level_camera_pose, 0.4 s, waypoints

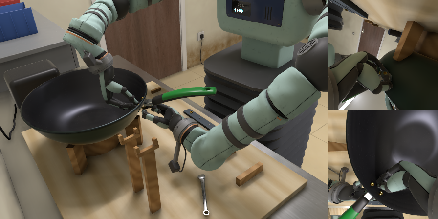R -102 392 620, 86 47 -20, -46 88 7, 0, tips 12 38 103, 18 44 105, 4 44 105. L -83 401 617, -90 -39 19, -15 -14 -98, 7, tips 15 -25 91, 16 -53 92, 6 -37 58. Base. Camera 1397, -4 56 83, 100 7 0
R475598405586547480454588507000t500500500i500500500m500500500 L479600404410461519485486402007t500500500i500500500m500500500 B500500500

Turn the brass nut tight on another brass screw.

Rt502504499i499497499m500499499 L480601404409466523471512405007t500499500i500499500m500500502 B501500501
